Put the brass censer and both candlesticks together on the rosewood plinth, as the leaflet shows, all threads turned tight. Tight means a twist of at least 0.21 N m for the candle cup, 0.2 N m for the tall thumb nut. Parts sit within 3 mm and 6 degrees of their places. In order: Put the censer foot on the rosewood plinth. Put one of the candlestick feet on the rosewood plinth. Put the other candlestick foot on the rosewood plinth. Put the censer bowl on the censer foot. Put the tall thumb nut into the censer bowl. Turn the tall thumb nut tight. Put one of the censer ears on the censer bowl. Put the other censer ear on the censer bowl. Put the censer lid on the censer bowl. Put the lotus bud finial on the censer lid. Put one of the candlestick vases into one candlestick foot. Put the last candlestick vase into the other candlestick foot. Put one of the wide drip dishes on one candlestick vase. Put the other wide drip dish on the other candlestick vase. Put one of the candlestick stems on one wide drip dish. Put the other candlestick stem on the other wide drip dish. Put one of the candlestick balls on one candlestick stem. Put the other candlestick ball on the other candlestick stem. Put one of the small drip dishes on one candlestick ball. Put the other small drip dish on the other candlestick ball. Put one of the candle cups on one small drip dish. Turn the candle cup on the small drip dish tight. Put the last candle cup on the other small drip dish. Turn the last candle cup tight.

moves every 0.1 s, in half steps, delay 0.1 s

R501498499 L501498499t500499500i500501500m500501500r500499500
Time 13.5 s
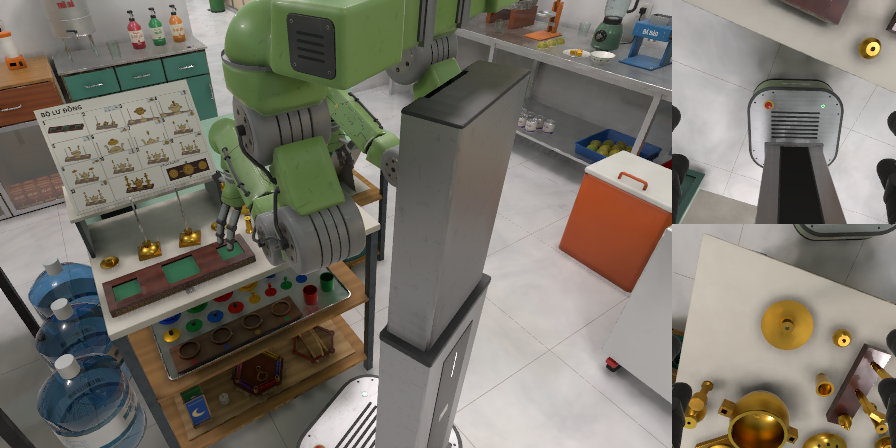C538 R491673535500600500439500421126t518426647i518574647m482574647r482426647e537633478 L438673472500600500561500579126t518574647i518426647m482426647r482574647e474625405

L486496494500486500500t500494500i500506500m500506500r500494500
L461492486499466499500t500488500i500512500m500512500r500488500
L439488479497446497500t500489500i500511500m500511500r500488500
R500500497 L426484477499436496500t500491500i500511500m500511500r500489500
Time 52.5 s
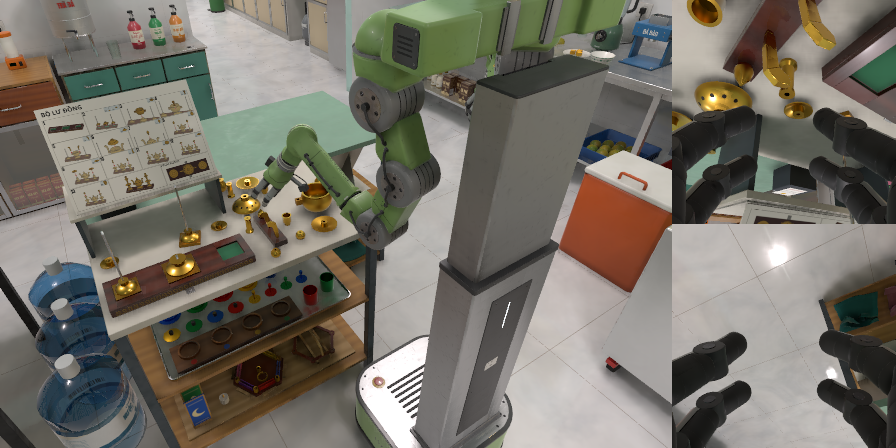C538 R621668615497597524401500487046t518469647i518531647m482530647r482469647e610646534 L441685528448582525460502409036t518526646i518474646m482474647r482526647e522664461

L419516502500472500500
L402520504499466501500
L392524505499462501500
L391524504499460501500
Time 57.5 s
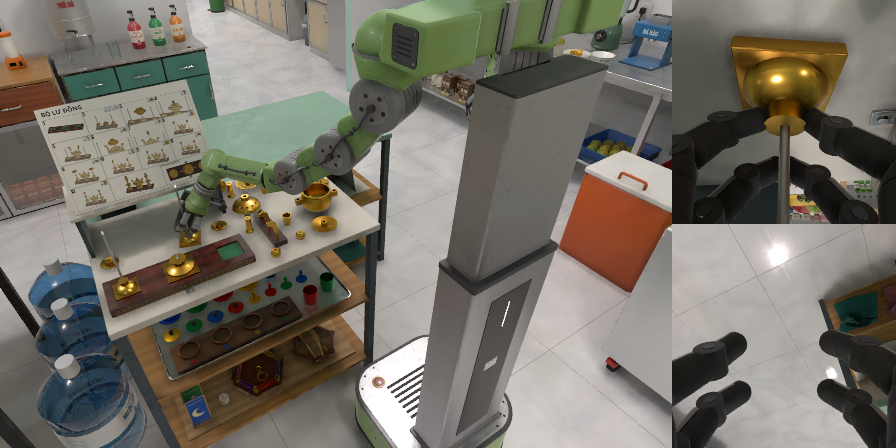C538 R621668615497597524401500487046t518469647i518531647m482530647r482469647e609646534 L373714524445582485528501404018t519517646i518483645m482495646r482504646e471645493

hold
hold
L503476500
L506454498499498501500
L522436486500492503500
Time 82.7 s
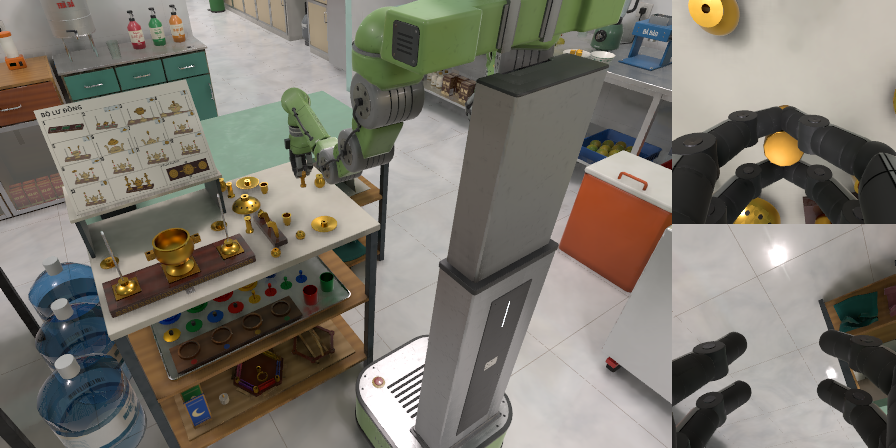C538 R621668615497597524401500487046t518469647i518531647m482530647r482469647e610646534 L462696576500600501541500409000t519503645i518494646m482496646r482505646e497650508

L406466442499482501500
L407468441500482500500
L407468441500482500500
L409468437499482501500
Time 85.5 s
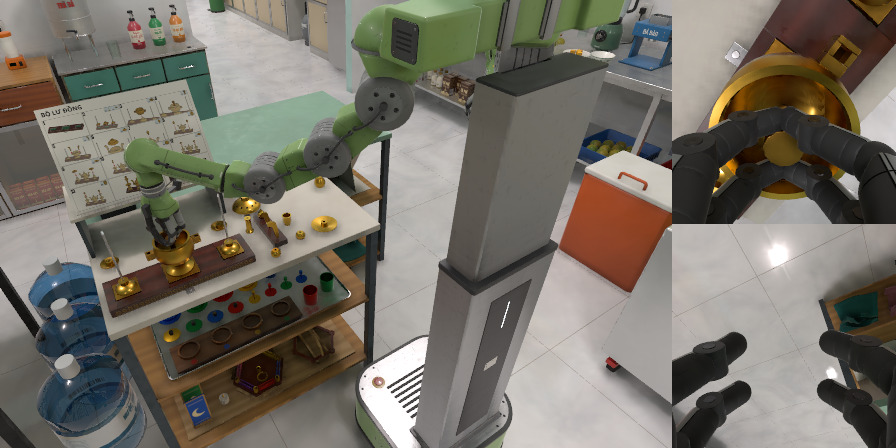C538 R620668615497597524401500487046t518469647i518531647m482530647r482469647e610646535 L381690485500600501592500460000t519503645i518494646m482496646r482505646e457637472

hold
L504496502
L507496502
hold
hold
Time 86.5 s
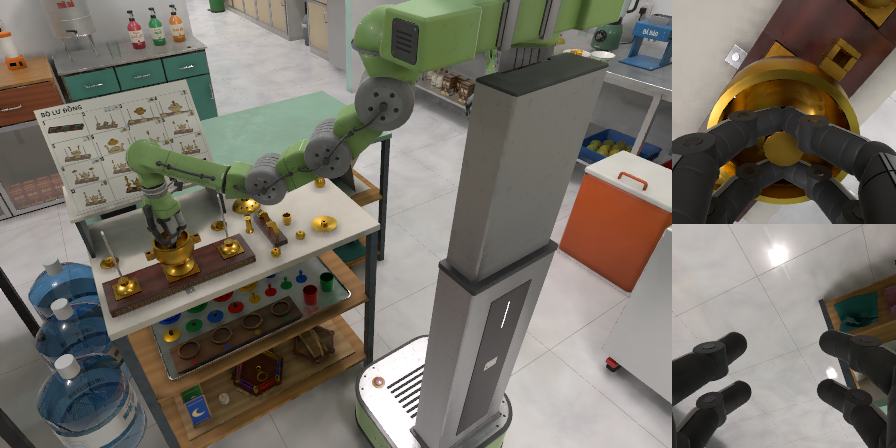C538 R620668615497597524401500487046t518469647i518531647m482530647r482469647e610646535 L381691485500600501592501460000t519503645i518494646m482496646r482505646e457637472

L503506500
L503506500
L503506500
L504506499
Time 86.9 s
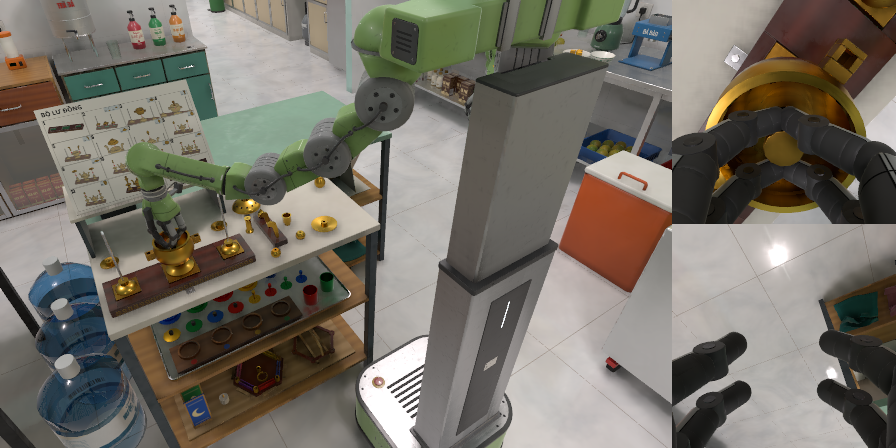C538 R620668615497597524401500487046t518469647i518531647m482530647r482469647e610646535 L381693485500600502592501460000t519503645i518494646m482496646r482505646e457637472

hold
hold
hold
L501498499499548501500
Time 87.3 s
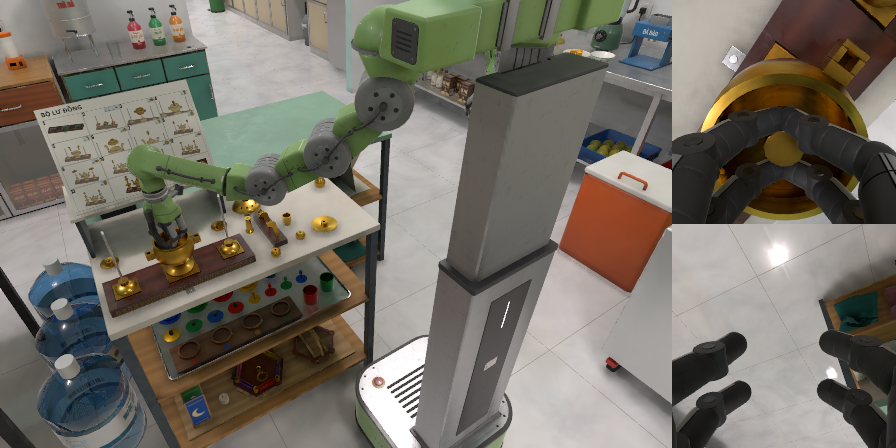C538 R620668615497597524401500487046t518469647i518531647m482530647r482469647e610646535 L381694485500600502592501460000t519503645i518494646m482496646r482505646e457638472

L503498500497598503500
L504498499497620503500
L503498497499622501500
L503498497499622499500
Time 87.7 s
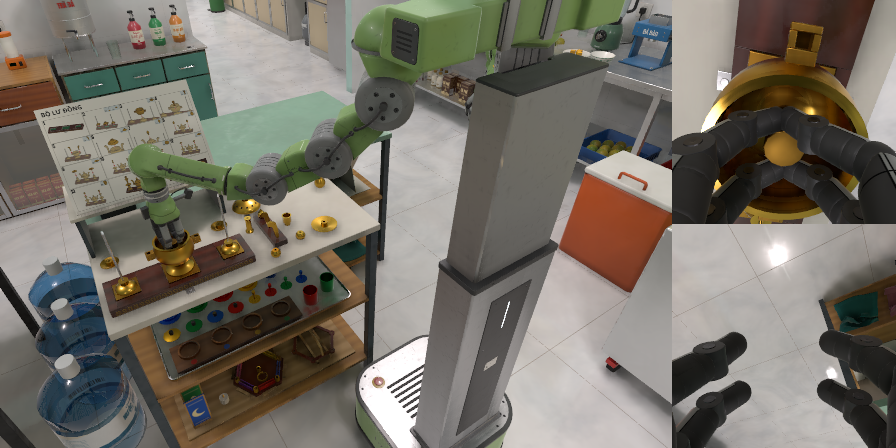C538 R620668615497597524401500487046t518469647i518531647m482530647r482469647e610646535 L381694485499600500558501418000t519503645i518494646m482496646r482505646e458638472

L503498497499624499500t499471480
L501498499500624500500
L501498499500622500500
L503498497499622501500
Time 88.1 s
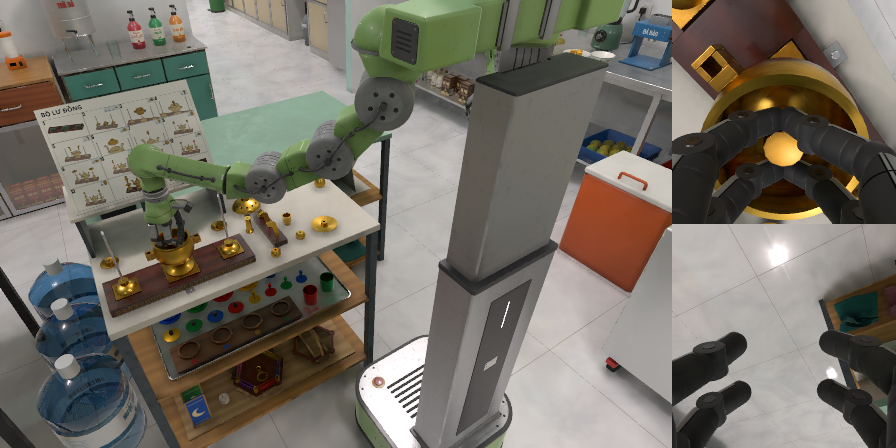C538 R620668615497597524401500487046t518469647i518531647m482530647r482469647e610646535 L381694485500600500475500403000t519503645i518494646m482496646r482505646e457636472

L504498499499622501500
L503498497500624500500
L501498499500624500500
L503498497500622500500
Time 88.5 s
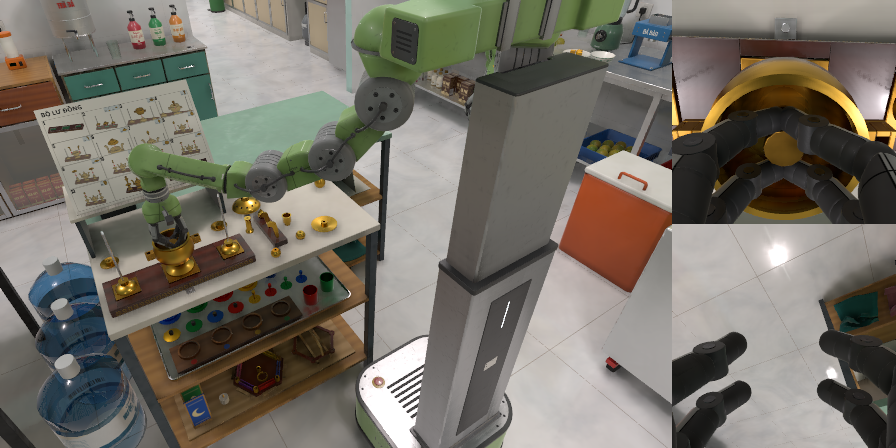C538 R620668615497597524401500487046t518469647i518531647m482530647r482469647e610646535 L381694485500600500410500457000t519503645i518494646m482496646r482505646e457636472

L503498497500622500500
L501498499500624500500
L501498499500624500500
L503498497500624503500
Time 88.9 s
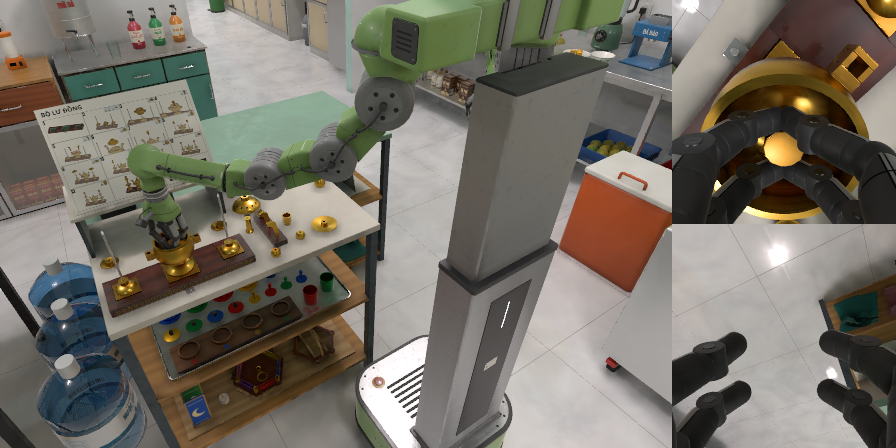C538 R620668615497597524401500487046t518469647i518531647m482530647r482469647e610646535 L381694485500600500409500541000t519503645i518494646m482496646r482505646e457634472

L503498497501624501500
L501498499500624500500
L501498499500622500500
L501498499500622500500
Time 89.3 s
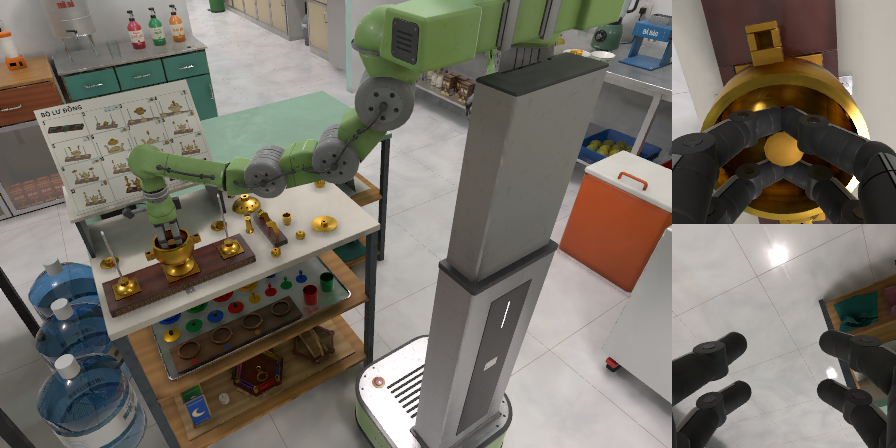C538 R620668615497597524401500487046t518469647i518531647m482530647r482469647e610646535 L381694485500600500473500596000t519503645i518494646m482496646r482505646e457632472

L501498499500622500500
L501498499500624500500
L501498499501616501500
L503498497501576501500
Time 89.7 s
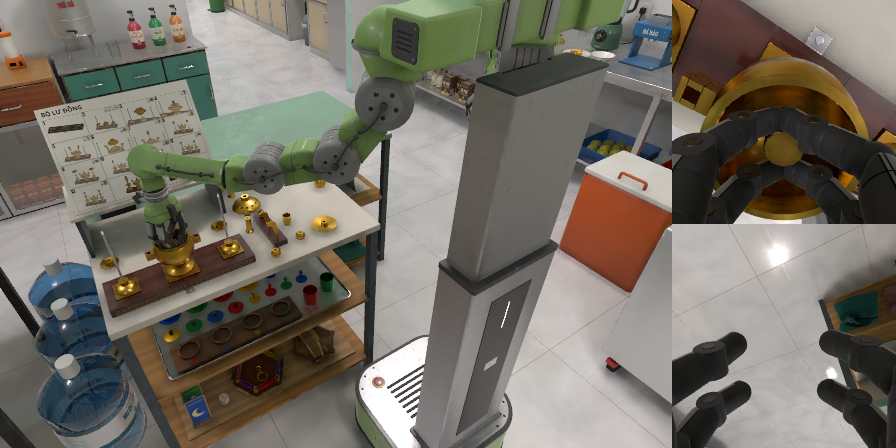C538 R620668615497597524401500487046t518469647i518531647m482530647r482469647e610646535 L381694485500600500557500582000t519503645i518494646m482496646r482505646e457630472

hold
hold
hold
L503496500t499474482i500539470m500538470r500462471
L503494500499492499500t499487492i500524486m500523486r500477486
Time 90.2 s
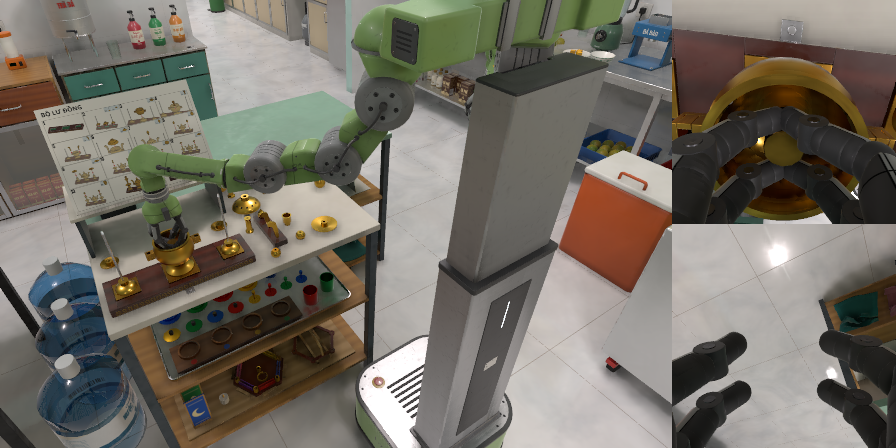C538 R620668615497597524401500487046t518469647i518531647m482530647r482469647e610646535 L381694485500600500581500559000t519503645i518494646m482496646r482505646e458629472

L501486499499450499500t499503500i500503498m500501498r500498498
L501482499500406500500t499509501i500494500m500493500r500507500
L504482499500382503500r500507501
L506488500499376501500m500495501
